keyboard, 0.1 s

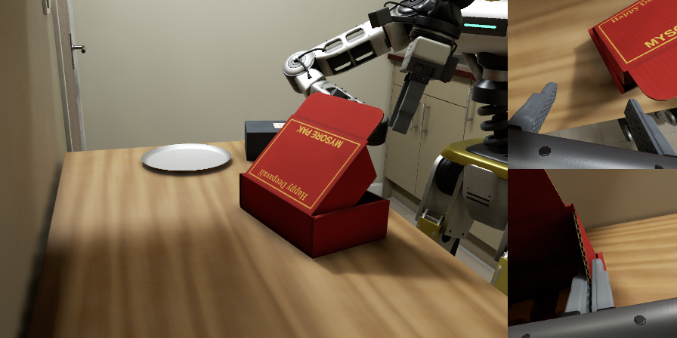R 72 301 993, -87 11 -47, -47 3 88, 2. L 219 189 776, -31 94 -11, 18 17 97, 80. Base. Camera 405, 0 32 95, 100 -1 0

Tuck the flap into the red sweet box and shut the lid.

R> x2 L> a3 r8 w8 k3 e6 l1
